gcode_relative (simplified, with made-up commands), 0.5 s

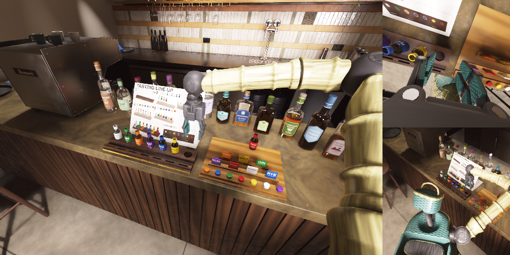R 694 -194 160, 0 0 -100, -57 -82 -1, 56. Base. Head -16 36. Camera 134 -24 615, 78 -22 -59, -27 -96 0

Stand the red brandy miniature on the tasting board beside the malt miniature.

G91 G1 X-14.0 Y-116.8 Z-4.7
